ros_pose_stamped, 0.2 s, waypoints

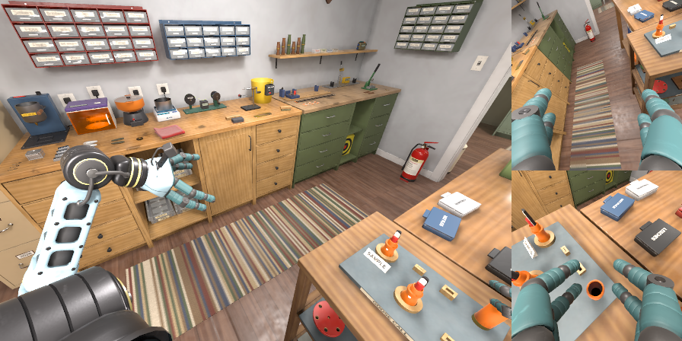R 598 -260 992, 64 32 -69, 45 -89 0, 42, tips 19 -29 131, 19 29 131, -19 29 131, -19 -29 131. L 368 412 1133, 81 -20 -55, -44 -83 -35, 112, tips 19 66 131, 19 -66 131, -19 -66 131, -19 66 131. Base. Camera 124 53 1446, 66 49 -57, 59 -81 0
right_pose: {position: {x: 0.5983, y: -0.2600, z: 0.9924}, orientation: {x: -0.895, y: -0.213, z: -0.382, w: 0.090}}
right_gripper: {position: 0.0418}
right_thumb: {thumb_x: 0.0186, thumb_y: -0.0289, thumb_z: 0.1310}
right_index: {index_x: 0.0186, index_y: 0.0291, index_z: 0.1313}
right_middle: {middle_x: -0.0186, middle_y: 0.0290, middle_z: 0.1314}
right_ring: {ring_x: -0.0186, ring_y: -0.0287, ring_z: 0.1314}
left_pose: {position: {x: 0.3680, y: 0.4115, z: 1.1327}, orientation: {x: -0.831, y: 0.291, z: -0.473, w: 0.044}}
left_gripper: {position: 0.1117}
left_thumb: {thumb_x: 0.0186, thumb_y: 0.0661, thumb_z: 0.1310}
left_index: {index_x: 0.0186, index_y: -0.0661, index_z: 0.1310}
left_middle: {middle_x: -0.0186, middle_y: -0.0661, middle_z: 0.1310}
left_ring: {ring_x: -0.0186, ring_y: 0.0662, ring_z: 0.1310}
base: {forward: 0.0000, left: 0.0000, turn_left: 0.000}

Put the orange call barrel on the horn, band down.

right_pose: {position: {x: 0.5983, y: -0.2567, z: 0.9728}, orientation: {x: -0.895, y: -0.213, z: -0.382, w: 0.090}}
right_gripper: {position: 0.0421}
right_thumb: {thumb_x: 0.0186, thumb_y: -0.0294, thumb_z: 0.1309}
right_index: {index_x: 0.0186, index_y: 0.0292, index_z: 0.1313}
right_middle: {middle_x: -0.0186, middle_y: 0.0291, middle_z: 0.1313}
right_ring: {ring_x: -0.0186, ring_y: -0.0288, ring_z: 0.1313}
left_pose: {position: {x: 0.3680, y: 0.4115, z: 1.1326}, orientation: {x: -0.830, y: 0.292, z: -0.473, w: 0.045}}
